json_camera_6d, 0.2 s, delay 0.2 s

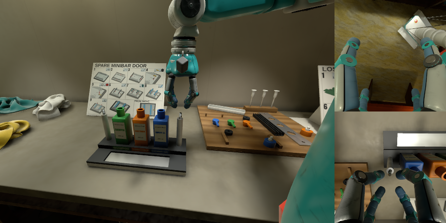R 39 -27 375, -1 92 40, -62 -32 72, 32, tips 0 -23 123, 22 0 123, 0 23 123, -22 0 123. L -403 -63 -155, 0 92 39, 70 -28 66, 126, tips 0 73 123, 73 0 123, 0 -73 123, -73 0 123. Base. Head -46 23. Camera 1105, 0 -92 -39
{"right": {"position": [0.039, -0.027, 0.375], "rotation": [-0.786, 0.243, -0.569, -0.618, -0.316, 0.719], "gripper": 0.032, "thumb": [0.000, -0.023, 0.123], "index": [0.022, 0.000, 0.123], "middle": [0.000, 0.023, 0.123], "ring": [-0.022, 0.000, 0.123]}, "left": {"position": [-0.403, -0.063, -0.155], "rotation": [-0.714, -0.273, 0.644, 0.700, -0.281, 0.657], "gripper": 0.126, "thumb": [0.000, 0.073, 0.123], "index": [0.073, 0.000, 0.123], "middle": [0.000, -0.073, 0.123], "ring": [-0.073, 0.000, 0.123]}, "base": [0.000, 0.000, 0.000], "head": [-0.797, 0.404]}

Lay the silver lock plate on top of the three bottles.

{"right": {"position": [0.039, -0.034, 0.372], "rotation": [-0.786, 0.243, -0.569, -0.618, -0.314, 0.720], "gripper": 0.035, "thumb": [0.000, -0.025, 0.124], "index": [0.026, 0.000, 0.125], "middle": [0.000, 0.026, 0.124], "ring": [-0.026, 0.000, 0.125]}, "left": {"position": [-0.403, -0.063, -0.155], "rotation": [-0.714, -0.273, 0.644, 0.700, -0.281, 0.657], "gripper": 0.126, "thumb": [0.000, 0.073, 0.123], "index": [0.073, 0.000, 0.123], "middle": [0.000, -0.073, 0.123], "ring": [-0.073, 0.000, 0.123]}, "base": [0.000, 0.000, 0.000], "head": [-0.794, 0.403]}
